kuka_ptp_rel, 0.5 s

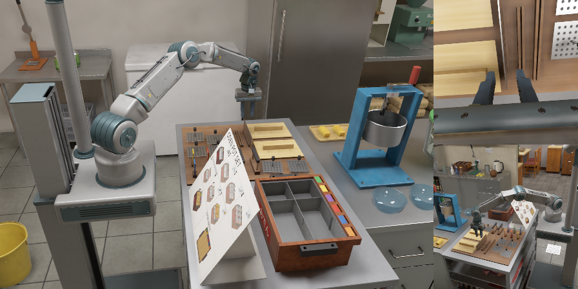R joints -49 60 -22 57 21 66 119, 589 422 127, 0 0 -100, -100 1 0, 32. Torso joints 605. Base. Camera 228 -1004 859, 13 84 -52, 99 -15 1

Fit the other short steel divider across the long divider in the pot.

PTP_REL {A1 -0.05, A2 1.88, A3 0.23, A4 -2.01, A5 0.16, A6 0.07, A7 0.89}
